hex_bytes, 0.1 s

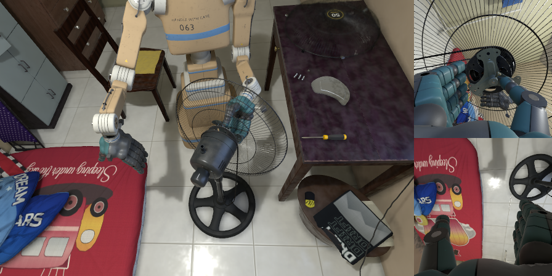R -467 928 462, -16 98 -7, 98 15 -8, 156, tips 0 -96 181, 43 93 184, 14 93 184, -14 93 184, -43 93 184. L 20 872 558, -46 2 -89, -19 -98 8, 80, tips 0 55 180, 43 -51 184, 14 -51 184, -14 -51 184, -43 -51 184. Camera 1695, -8 86 51, 100 9 0

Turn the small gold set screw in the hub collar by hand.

8008008008008008000008008008008008008008008008008008008008008008008207F07FF8008008007BF800800800800800800800800800800800800800800800
